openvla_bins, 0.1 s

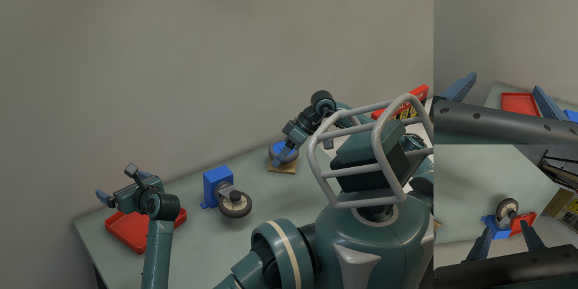R 177 44 1829, -55 74 38, -29 26 -92, 56. L -239 101 1595, -57 -19 80, 79 -37 48, 110. Base. Camera 1428, -1 -77 -64

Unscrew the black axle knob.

119 131 130 126 149 130 129 127 132 145 132 127 129 255 128 128 128
